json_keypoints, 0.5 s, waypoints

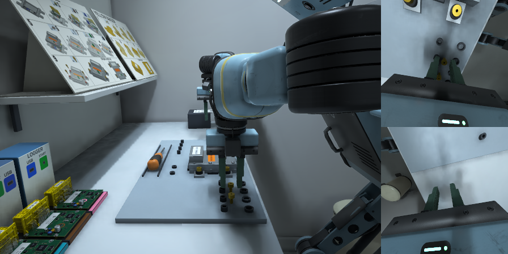R 453 -312 93, 1 0 -100, 100 2 1, 28. L 409 178 39, 0 0 -100, -100 -2 0, 26. Base. Camera 451 759 308, 8 -97 -23, -100 -7 -4
{"right": {"points": [451.8, -312.2, 213.4, 429.2, -312.8, 93.2, 477.0, -312.0, 93.7]}, "left": {"points": [408.4, 178.1, 158.6, 385.9, 177.9, 38.5, 432.1, 178.6, 38.7]}, "base": [0.0, 0.0, 0.000]}

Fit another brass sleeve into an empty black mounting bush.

{"right": {"points": [451.8, -312.3, 213.3, 429.2, -312.9, 93.1, 477.0, -312.1, 93.6]}, "left": {"points": [408.2, 178.1, 158.5, 398.8, 178.0, 38.5, 418.9, 178.3, 38.6]}, "base": [-0.1, 0.1, 0.000]}
